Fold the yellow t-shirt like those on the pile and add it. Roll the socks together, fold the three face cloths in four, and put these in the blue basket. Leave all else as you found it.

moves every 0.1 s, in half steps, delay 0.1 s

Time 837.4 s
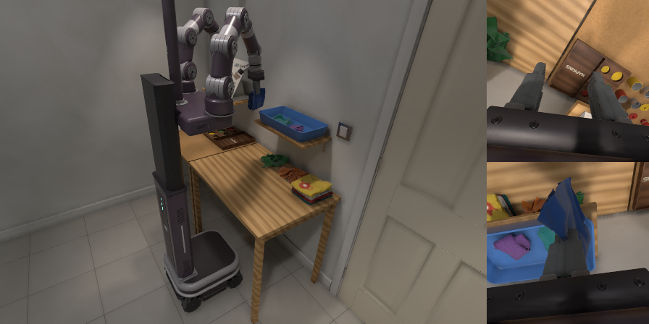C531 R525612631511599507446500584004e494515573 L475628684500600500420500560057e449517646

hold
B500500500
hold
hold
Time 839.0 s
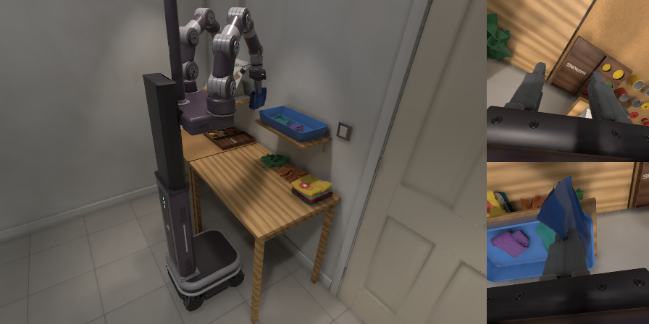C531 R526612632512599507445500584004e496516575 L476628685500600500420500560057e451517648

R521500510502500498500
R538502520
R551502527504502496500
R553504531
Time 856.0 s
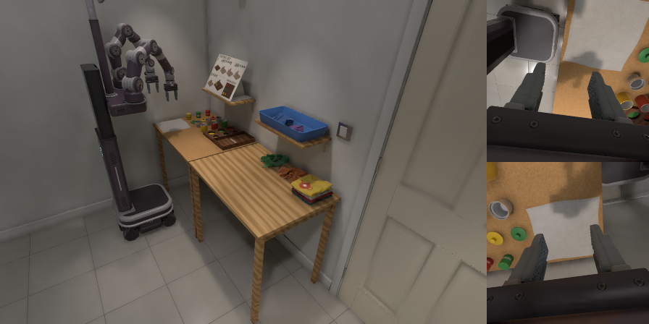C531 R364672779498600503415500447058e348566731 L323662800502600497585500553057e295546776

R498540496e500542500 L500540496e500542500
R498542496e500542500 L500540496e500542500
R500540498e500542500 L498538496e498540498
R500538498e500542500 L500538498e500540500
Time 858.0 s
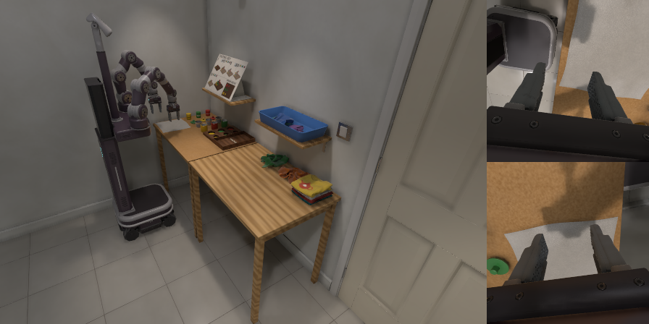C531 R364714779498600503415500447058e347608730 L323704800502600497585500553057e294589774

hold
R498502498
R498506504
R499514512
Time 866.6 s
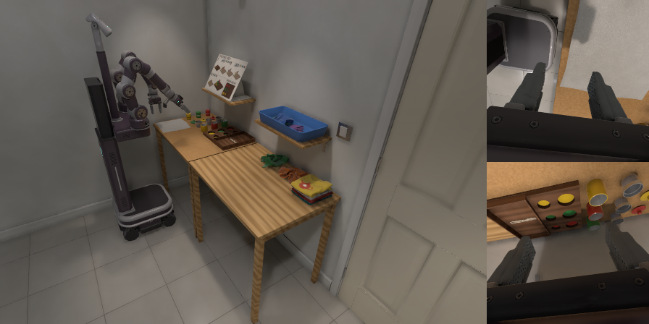C531 R398678740551579533446499584094e333585685 L323705799502600497585500553057e294590775

hold
B499495499
B497487496
B495477493
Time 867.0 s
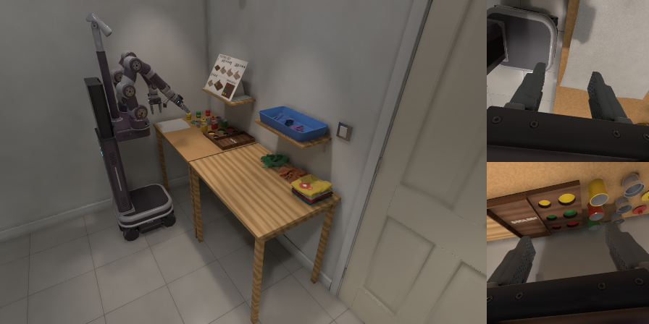C531 R398678740552579532447500585094e334585684 L323705799502600497585500553057e295590774

B493468491
B492460488
L500498496 B490453486
B489446484
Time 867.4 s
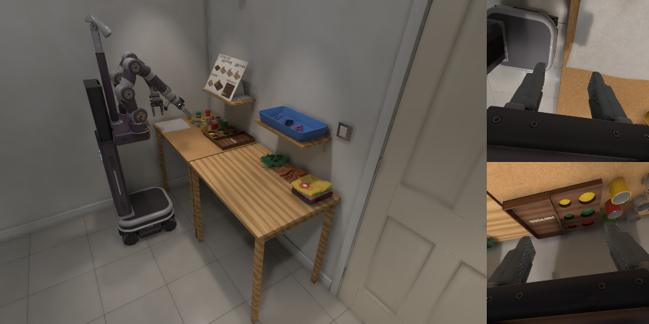C531 R405678721553579531449500586094e337585670 L332705782502600497587500550057e301590761

B487441483
B486437482
B486434481
B486433480
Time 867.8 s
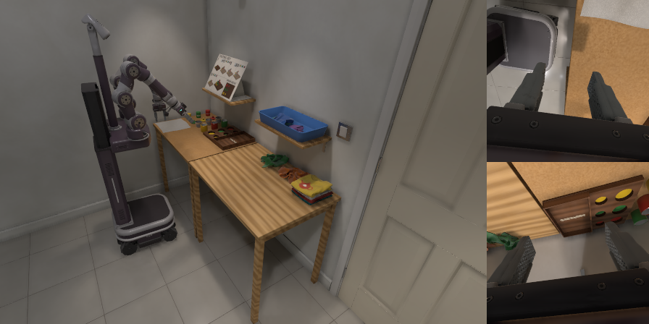C531 R414678690554579528454500589094e344585643 L344705755502600497589500545057e312590736

B485434480
B485435481
B487438482
B488442483
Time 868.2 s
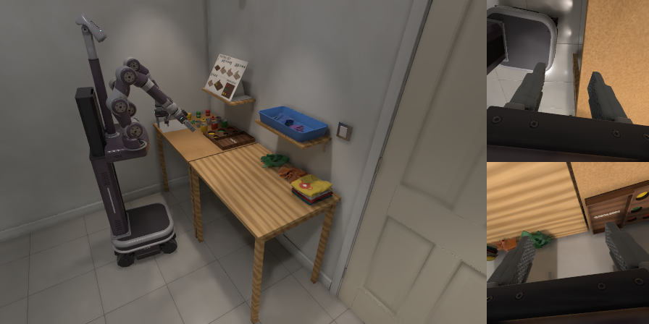C531 R422678654556579525459500591094e349585612 L356705723501600497592500540057e323590707

B489448485
B490455487
B492463489
B494471491
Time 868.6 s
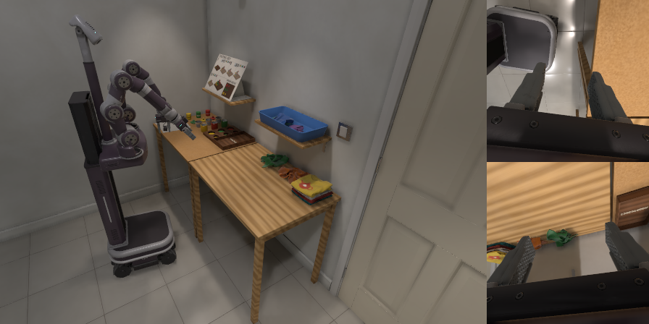C531 R427678627557579523463499593094e352585587 L364705699501600497593500536057e331590683

B496480494
B498489497
B500495497
B503495492
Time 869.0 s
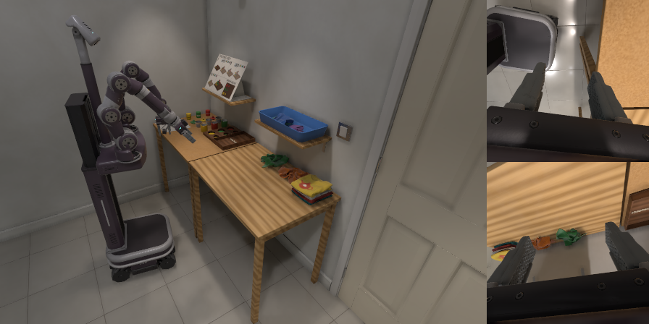C531 R428678618557579522465500594094e353585577 L367705691501600497594500534057e333590673

B508491484
B513486474
B516480465
B519474458
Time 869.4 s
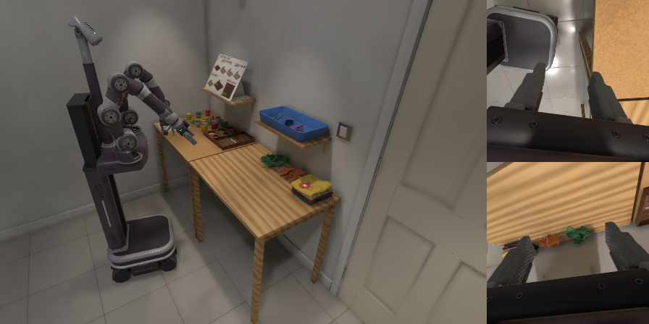C531 R433678609559579518471500596094e356585573 L376705685501600497596500529057e341590670

B523470450
B526466442
B529462436
B531458432
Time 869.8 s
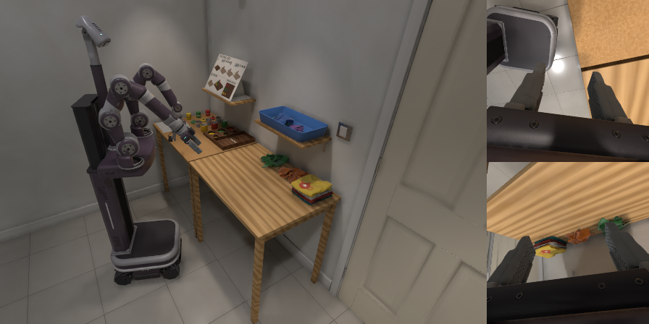C531 R445678580561579508486500599094e363585558 L402705665501600496599500513057e362590657

B533455427
B533453423
B535451420
B535451420
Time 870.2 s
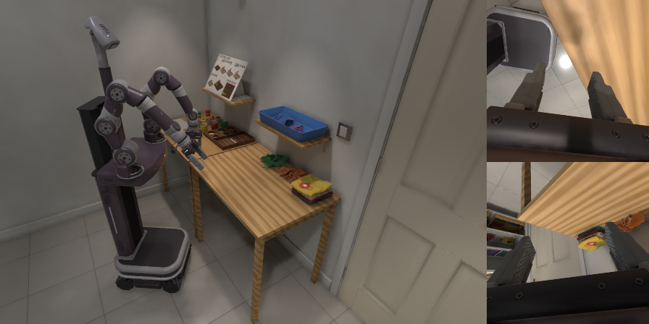C531 R455678538561579495509500600094e369585536 L431705630500600497600500490057e390590632

B536451419
B535451419
B534452421
B534453423
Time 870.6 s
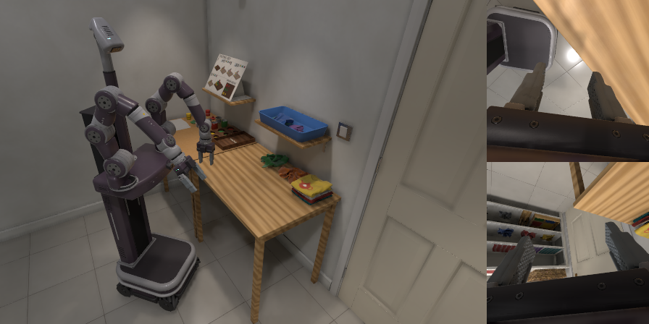C531 R454678491558579480533500594094e370585510 L454705586499600497594500466057e414590598

B533455426
B530458431
B528461436
B526466443
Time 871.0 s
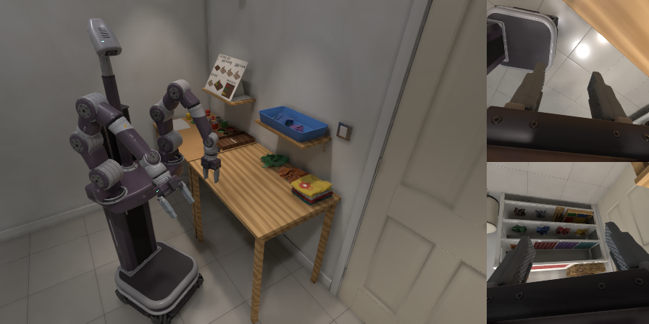C531 R443678449552579468553500585094e365585486 L463705543498600497584500446057e427590562

B523470450
B519475458
B516479465
B513484473
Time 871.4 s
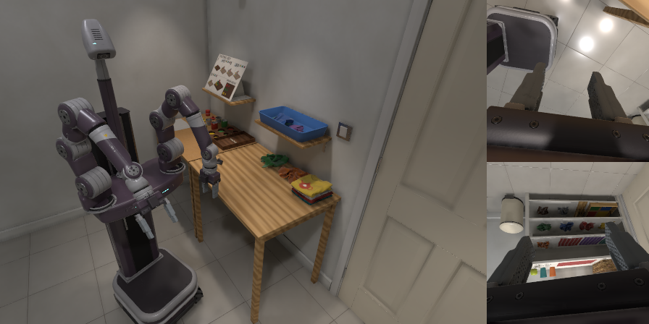C531 R431678424547579461565500576094e359585471 L464705514498600498576500435057e432590536

B508490483
B504496492
hold
hold
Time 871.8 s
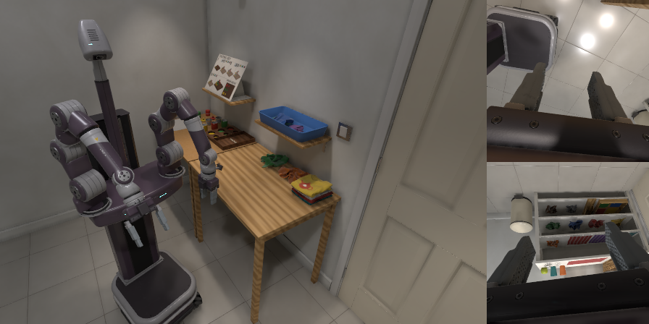C531 R426678417545579459568500573094e356585465 L464705504498600498573500431057e433590526

hold
hold
hold
B500500498
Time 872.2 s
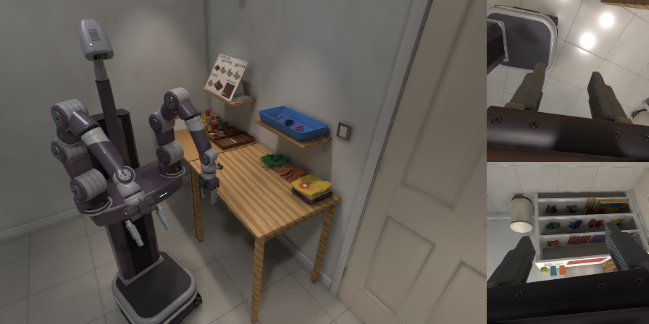C531 R426678417545579459568500573094e356585465 L464705505498600497573500431057e433590526

B500500492
B500500484
B500500477
B500500469
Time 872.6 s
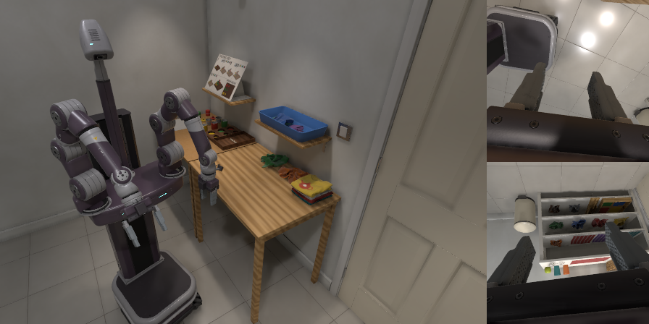C531 R423678416543579457570500571094e355585466 L464705502498600497570500429057e433590525

B500500462
B500500456
B500500450
B500500443
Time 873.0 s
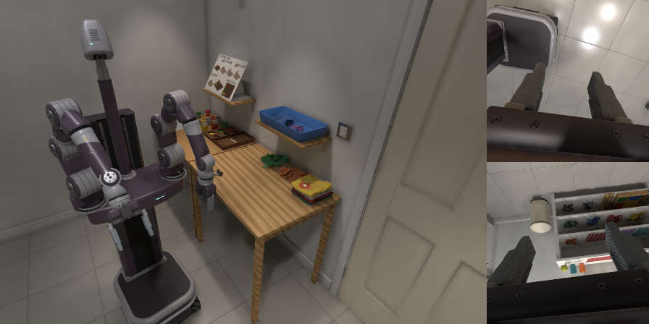C531 R411678410538579452578500562094e350585468 L462705491497600498561500421057e434590518

B500500438
B500500433
B500500430
B500500425
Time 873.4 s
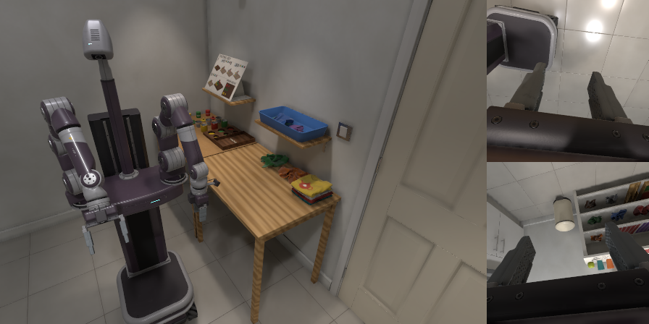C531 R390678404528579446589500546094e342585473 L456705474497600498545500411057e434590506

B500500422
B500500420
B500500418
B500500418
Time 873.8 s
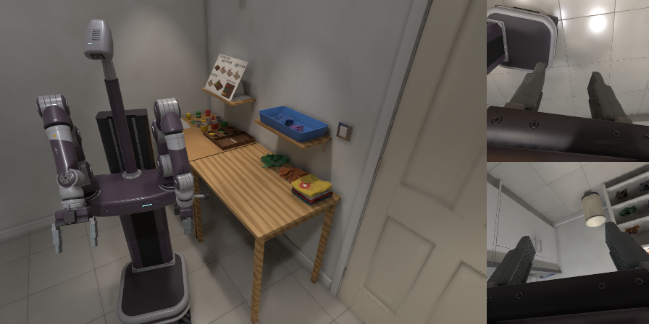C531 R364678403514579441597500523094e333585481 L444705455497600499522500403057e431590492

B500500417
B500500417
B500500419
B500500420
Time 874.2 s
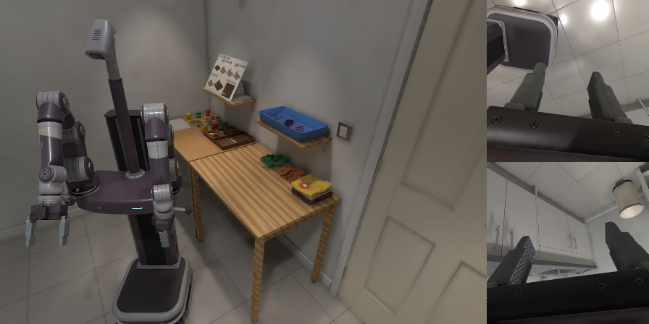C531 R337678409499579439600500498094e326585492 L427705439497600500497500400057e423590478

B500500422
B500500425
B500500430
B500500434
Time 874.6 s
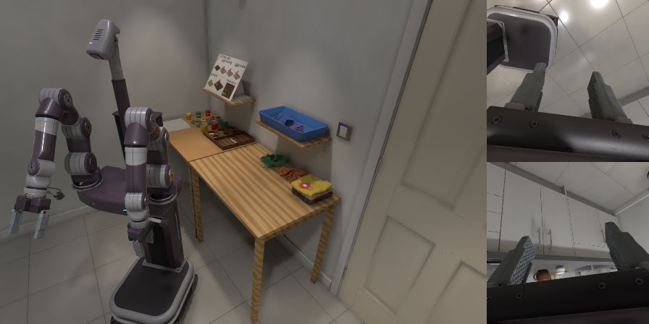C531 R313678420485579441597500475094e322585503 L408705428497600501474500403057e414590467

B500500439
B500500444
B500500450
B500500456
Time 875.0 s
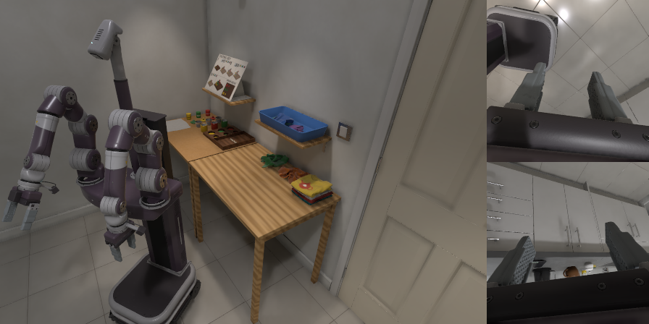C531 R297678432474579444591500458094e322585513 L392705423497600501457500410057e404590460

B500500463
B500500470
B500500477
B500500485
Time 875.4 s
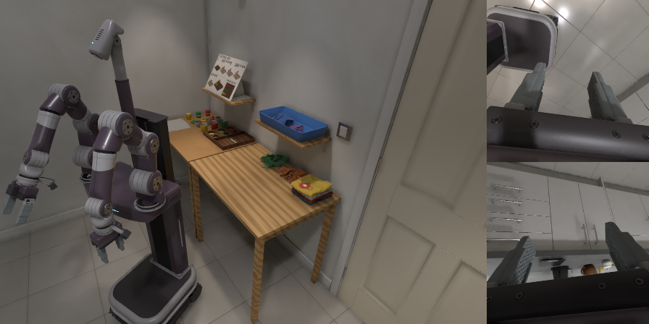C531 R289678440469579448586500449094e322585519 L383705421497600502448500415057e398590456

B500500493
hold
hold
B500500499
B500500495
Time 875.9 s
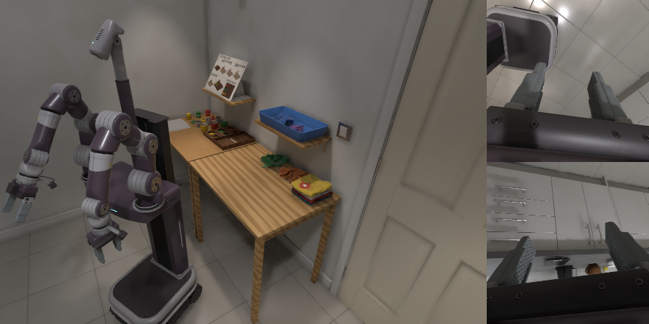C531 R288678442468579448585500447094e322585520 L381705421497600502446500416057e396590455

B500500488
B500500480
B500500471
B500500463
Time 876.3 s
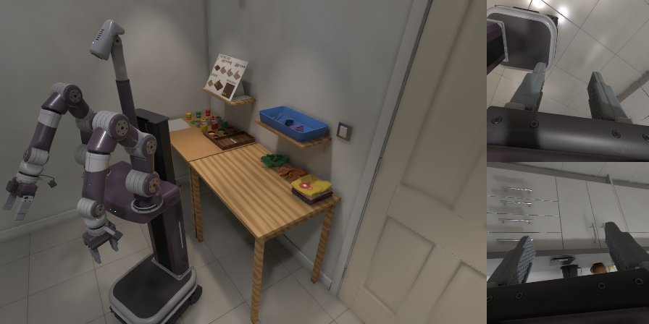C531 R284678446465579450582500443094e322585522 L377705420497600502442500418057e394590455

B500500456
B500500449
B500500442
B500500436
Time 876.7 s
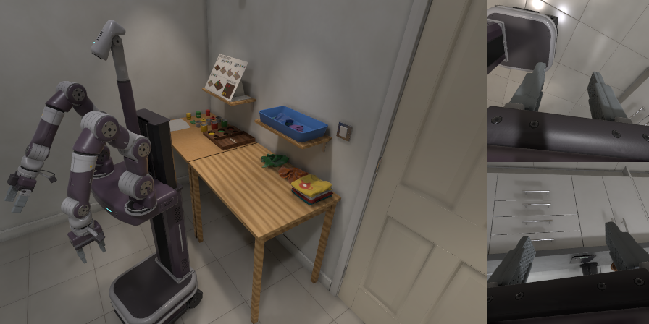C531 R276678459458579455573500432094e324585528 L363705421497600502431500427057e386590452

B500500431
B500500428
B500500424
B500500421
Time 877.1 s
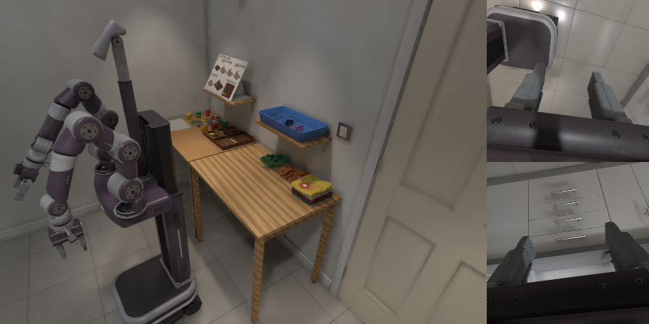C531 R266678480450579465557500418094e328585538 L344705425498600503417500444057e373590451

B500500419
B500500418
B500500417
B500500419
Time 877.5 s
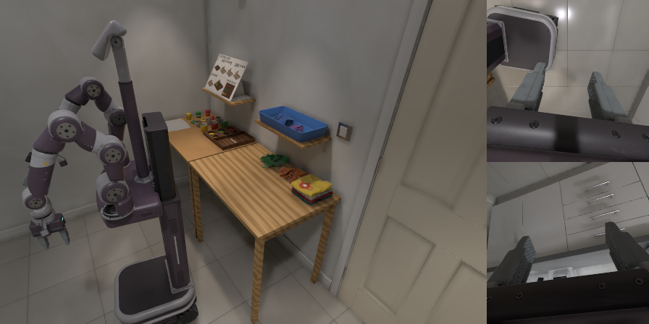C531 R262678507443579478535500406094e335585548 L323705434499600503406500466057e358590452

B500500421
B500500423
B500500426
B500500430
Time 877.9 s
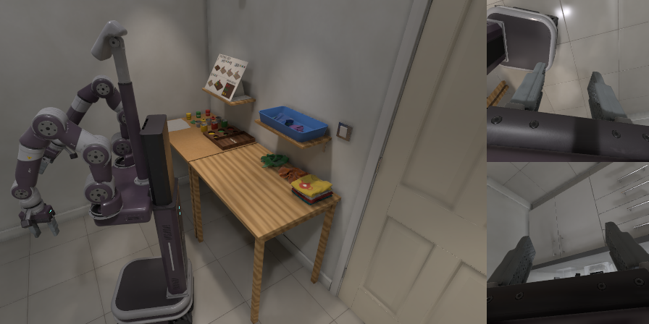C531 R263678534439579493512500401094e345585555 L306705448500600503401500489057e344590457

B500500434
B500500440
B500500447
B500500454
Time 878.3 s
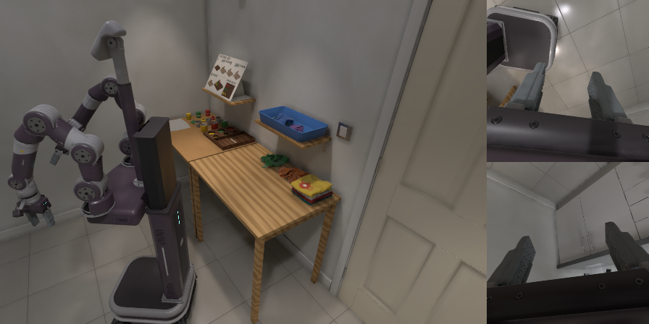C531 R269678554439579504493500400094e354585560 L294705462500600503400500508057e333590464

B500500460
B500500468
B500500477
B500500485
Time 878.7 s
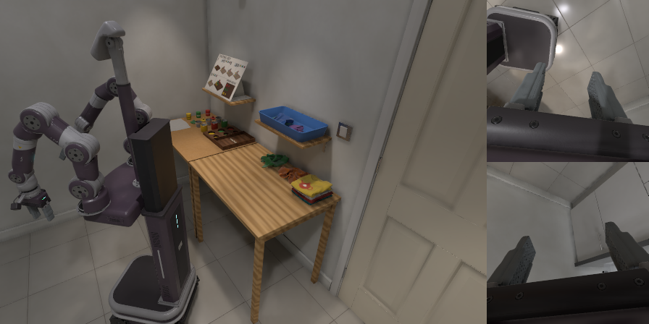C531 R274678565440579511481500402094e359585562 L289705471501600503402500519057e327590469

B500500493
hold
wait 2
B500500497
B500500491
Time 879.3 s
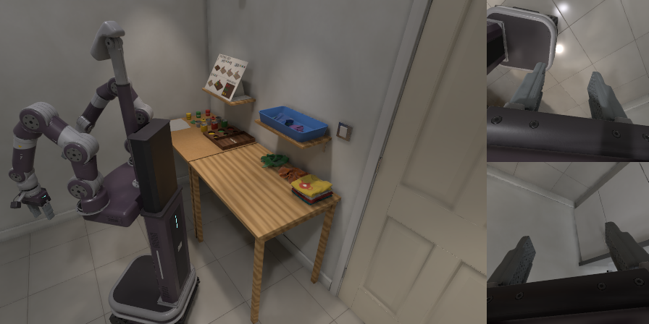C531 R276678567440579512480500402094e361585562 L288705473501600503402500521057e326590470

B500500483
B500500476
B500500469
B500500462
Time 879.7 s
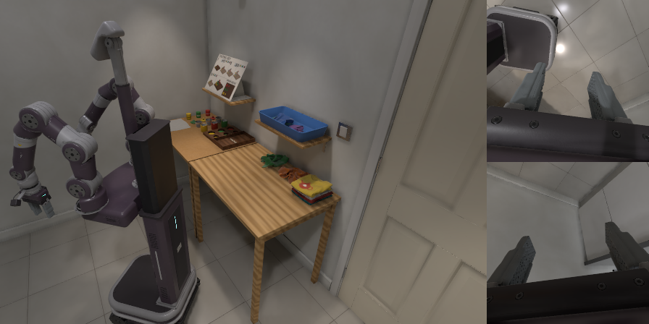C531 R278678572441579515475500403094e363585563 L286705477501600503403500526057e324590473

B500500455
B500500449
B500500443
B500500437
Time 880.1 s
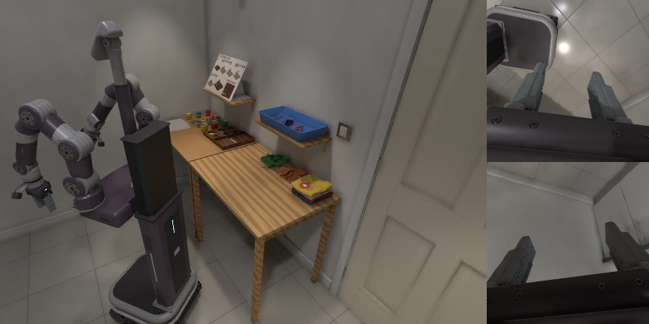C531 R287678584443579523462500407094e370585563 L282705488501600503408500539057e319590479

B500500433
B500500429
B500500425
B500500422
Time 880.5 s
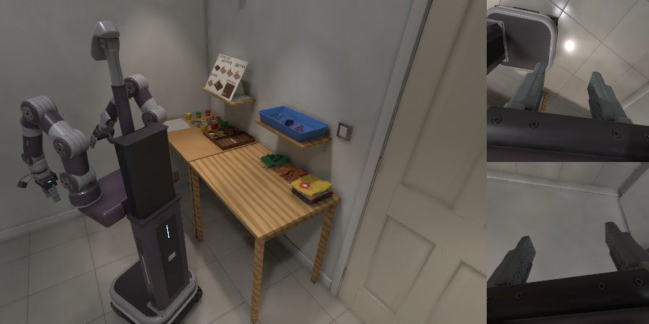C531 R303678599449579534444500417094e380585563 L279705507502600503417500556057e313590491

B500500419
B500500417
B500500416
B500500417
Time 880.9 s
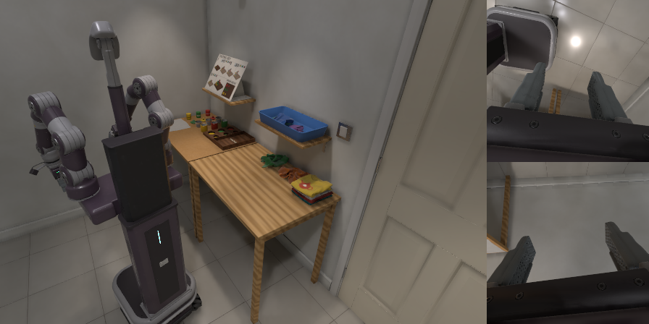C531 R326678613459579545426500433094e392585559 L280705529502600502434500575057e310590505

B500500417
B500500418
B500500420
B500500423
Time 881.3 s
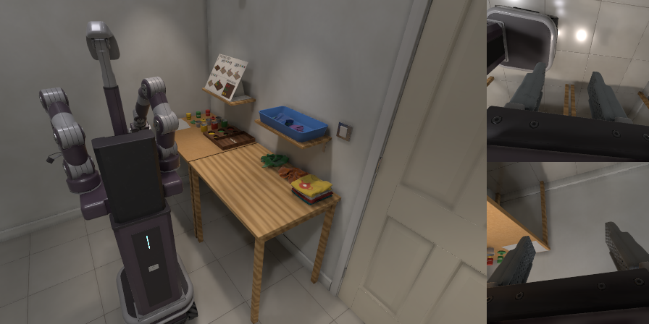C531 R352678622471579554411500454094e403585553 L287705552503600502454500589057e310590521

B500500426
B500500429
B500500434
B500500439
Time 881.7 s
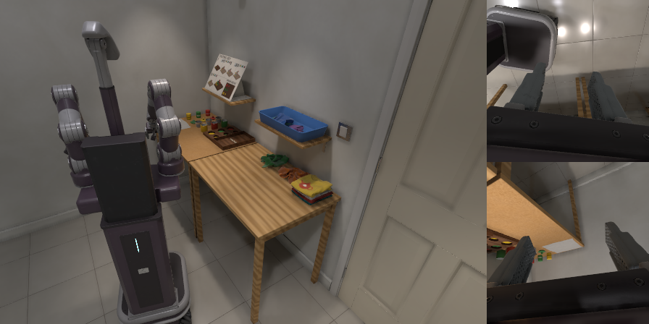C531 R377678623484579559403500475094e411585545 L298705570503600501476500597057e313590535

B500500445
B500500451
B500500457
B500500464
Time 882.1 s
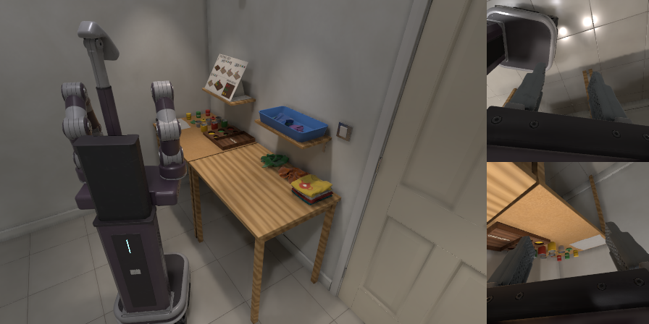C531 R396678621495579561400500492094e416585537 L309705582503600500493500600057e318590545

B500500471
B500500478
B500500485
B500500493
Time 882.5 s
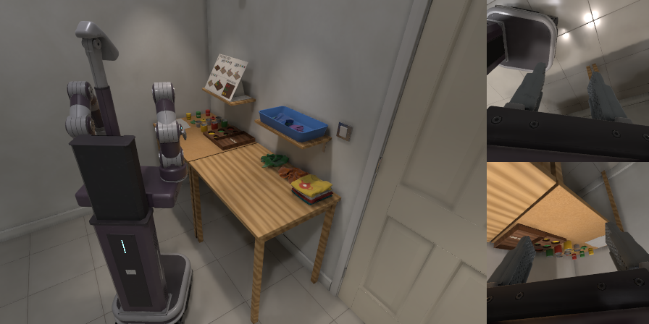C531 R406678618501579561400500501094e418585533 L316705587503600500502500600057e321590550

hold
hold
B500500499
B500500493
B500500484
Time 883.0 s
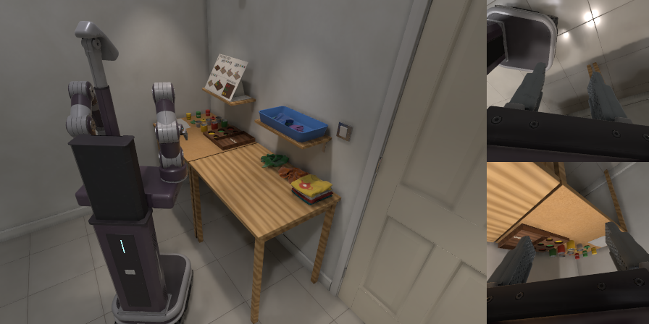C531 R408678617501579561400500503094e418585533 L317705588503600500503500600057e321590550

B500500474
B500500465
B500500456
B500500447
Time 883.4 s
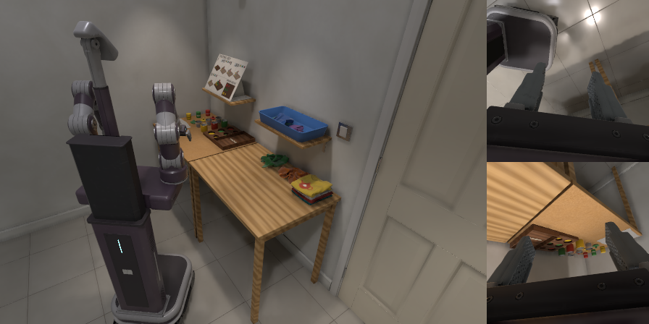C531 R415678615506579561400500510094e419585529 L322705592503600500511500599057e324590554

B500500440
B500500434
B500500428
B500500424
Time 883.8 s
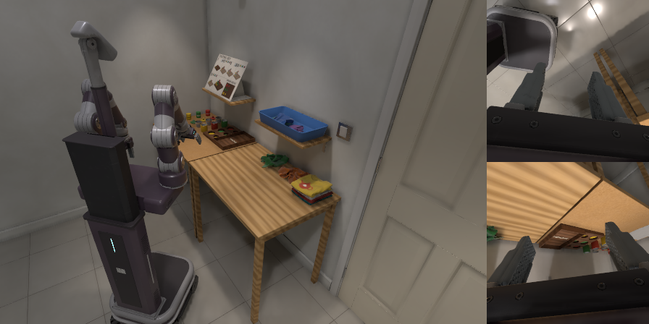C531 R432678605517579559404500527094e421585520 L337705599503600499528500596057e332590562

B500500422
B500500420
B500500420
B500500421
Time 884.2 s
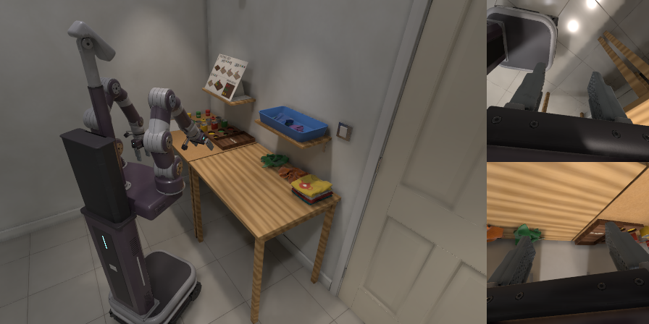C531 R452678588530579553413500549094e422585509 L358705605503600498550500587057e345590570

B500500424
B500500427
B500500431
B500500438
